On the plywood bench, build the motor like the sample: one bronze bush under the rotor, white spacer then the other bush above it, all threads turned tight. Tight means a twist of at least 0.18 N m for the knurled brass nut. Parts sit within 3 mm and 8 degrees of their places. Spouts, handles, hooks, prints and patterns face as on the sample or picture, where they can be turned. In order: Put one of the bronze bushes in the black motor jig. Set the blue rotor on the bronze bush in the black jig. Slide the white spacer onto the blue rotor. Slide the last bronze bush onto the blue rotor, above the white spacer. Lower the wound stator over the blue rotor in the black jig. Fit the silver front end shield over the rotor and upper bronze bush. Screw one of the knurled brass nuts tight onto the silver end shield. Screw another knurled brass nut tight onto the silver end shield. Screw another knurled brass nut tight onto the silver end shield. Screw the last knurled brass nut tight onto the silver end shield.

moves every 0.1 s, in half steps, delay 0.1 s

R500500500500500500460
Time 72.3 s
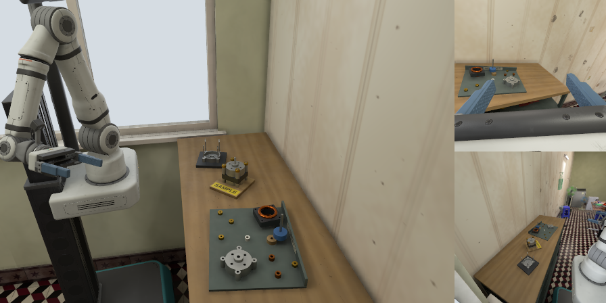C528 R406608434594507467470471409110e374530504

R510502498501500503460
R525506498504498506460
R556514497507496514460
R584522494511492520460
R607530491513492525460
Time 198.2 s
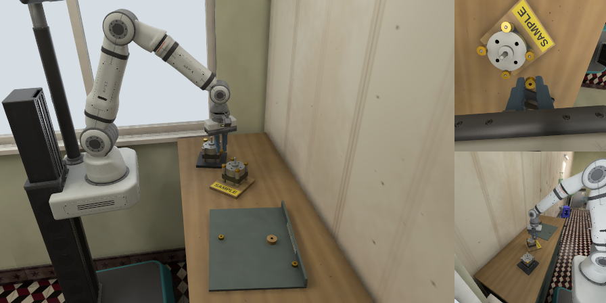C528 R491647529500600500408500460016e416534523

R489492602502458501500
R489500592500458500500
R490512575500458500500
R491520558503458499500
R494532541503458499500
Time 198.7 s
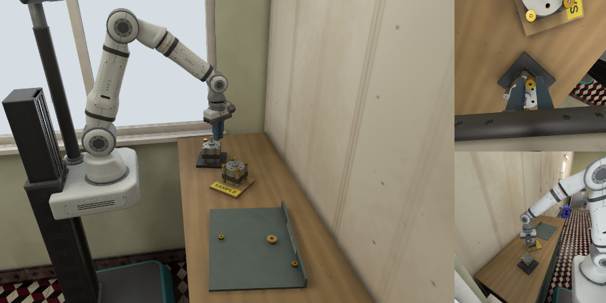C528 R489646551500600499429499430016e415534531

R496538529500460500500
R499536517500468500500
R499528506500480500500
R500516500500490500500
hold
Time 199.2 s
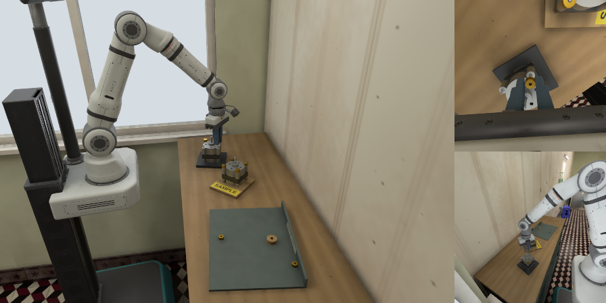C528 R488654557500600500450500413016e420536535

hold
hold
R498502499
R500506500
R500508500
R501508498501504498500
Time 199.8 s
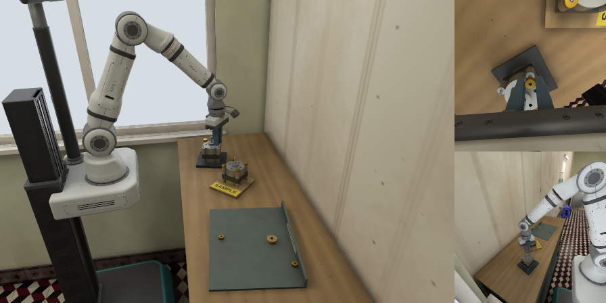C528 R488655557500600500451500413016e421537535

R499508497501518498500
R498506499500532500500
R500508500500540500500
R500510500499542502500
R500510500502542501500
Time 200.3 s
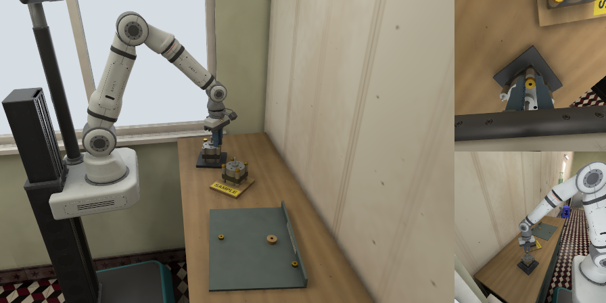C528 R488657556501600500436500423016e421537535

R500508500500540500500
R500506500500526500500
R500506500500512500500
hold
hold
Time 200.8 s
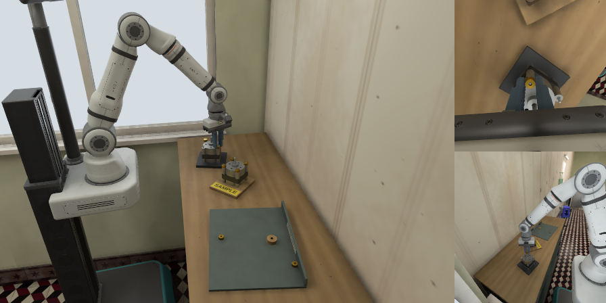C528 R488658556500600500418500443016e422537536

R500506500500544500500
R500504500500588500500
R500504500500612500500
R500504500502614501500
R500504500502616501500
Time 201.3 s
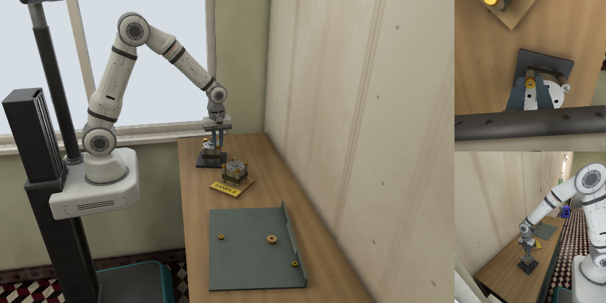C528 R488658556500600500403500477016e422537536

R500502500502618501500
R500502500499618502500
R500502500501616503500
R502502501502616501500
R502502501502616501500
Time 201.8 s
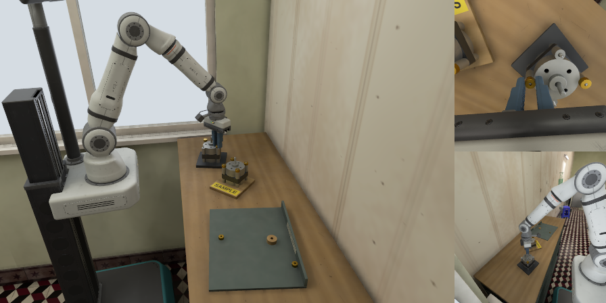C528 R488658556500600499435501576016e422537536

R503502499500616500500
R503502499500616500500
R503502499500618500500
R503502499502618501500
R501502498502616501500
